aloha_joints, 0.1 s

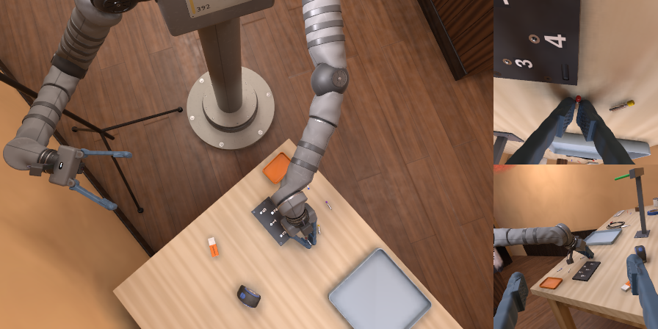R joints -7 40 36 104 -87 92 -83, 456 -400 258, 56 83 -7, 82 -56 -11, 124. L joints 68 0 -82 42 50 -72 -88, 795 54 18, 62 17 -76, -27 96 0, 4. Camera 637 -111 1053, -14 5 -99, 32 95 0
[1.185, -0.007, -1.425, 0.726, 0.880, -1.257, -1.536, 0.03, -0.130, 0.702, 0.625, 1.822, -1.517, 1.613, -1.440, 1.00]

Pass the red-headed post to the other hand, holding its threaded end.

[1.189, 0.012, -1.399, 0.718, 0.940, -1.269, -1.595, 0.04, -0.129, 0.702, 0.624, 1.822, -1.517, 1.612, -1.439, 1.00]
